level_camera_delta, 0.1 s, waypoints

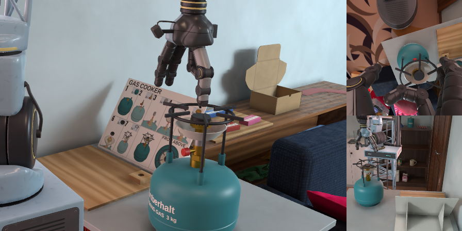R 54 286 1142, 1 100 0, -45 0 89, 146, tips 0 -72 176, 30 97 175, 0 97 175, -30 -25 119. Camera 1454, 2 30 95, 100 -7 0

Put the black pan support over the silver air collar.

R481491482500500501501t500500500i500500500m500500500r500500500
